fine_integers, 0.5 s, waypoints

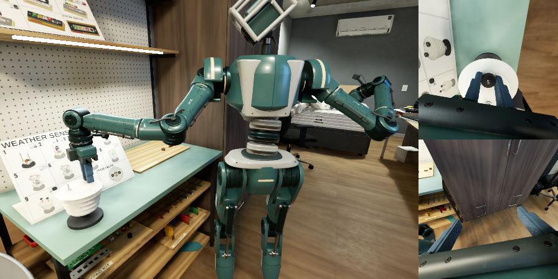R 265 -491 341, 70 48 -53, 66 -72 22, 110. L -192 649 149, -1 0 -100, -71 -70 1, 26. Base. Camera -868 270 504, 95 -5 -31, -5 -100 1
26531,-49070,34096,-23692,-10912,-14259,11000,-19215,64854,14894,28952,-12095,-109,2585,0,0,0

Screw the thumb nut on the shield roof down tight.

26497,-48936,34200,-23701,-10927,-14263,11000,-19274,64848,14081,26646,-16563,-42,42,0,4,0
